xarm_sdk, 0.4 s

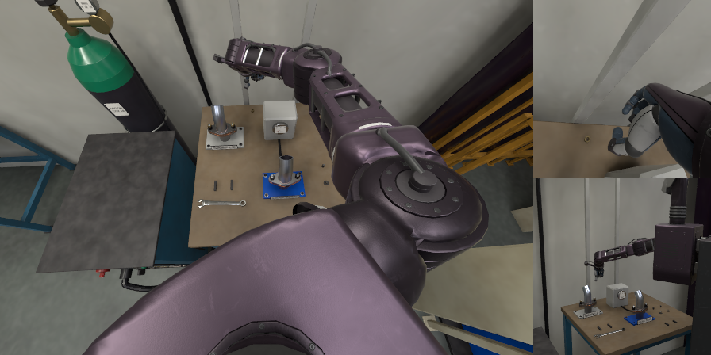R 658 -313 151, 8 5 -100, 51 -86 0, 14, tips 14 21 91, 14 58 91, 5 36 63, -8 33 55, -18 32 50. Base. Head -32 66. Camera 102 -34 677, 34 -22 -91, -53 -85 0
arm.set_servo_cartesian([657.8, -313.5, 150.7, 180.0, -5.3, 30.9])
arm.set_gripper_position(144)
arm.move_thumb(13.9, 20.9, 90.8)
arm.move_index(14.4, 57.9, 91.4)
arm.move_middle(5.1, 36.5, 62.9)
arm.move_ring(-8.3, 33.4, 55.3)
arm.move_little(-17.6, 32.3, 49.9)
base.move(0.0, 0.0, 0.0)
head.move(-32.1, 65.9)

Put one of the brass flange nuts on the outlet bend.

arm.set_servo_cartesian([658.0, -313.2, 117.1, 180.0, -5.4, 30.9])
arm.set_gripper_position(143)
arm.move_ring(-8.3, 33.5, 55.0)
arm.move_little(-17.4, 32.9, 50.4)
head.move(-32.0, 65.9)
